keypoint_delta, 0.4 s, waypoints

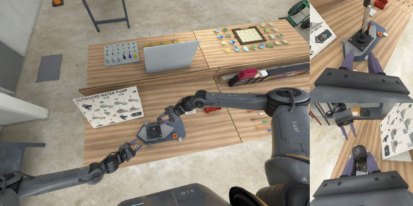R 36 712 153, -73 59 -34, -45 -4 89, 33. L -111 797 19, 58 64 50, 65 0 -76, 42. Base. Head -12 69. Camera 966, 0 93 36, 100 0 0

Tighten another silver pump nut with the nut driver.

R500501504483498530513501471 L500500500 B500500500
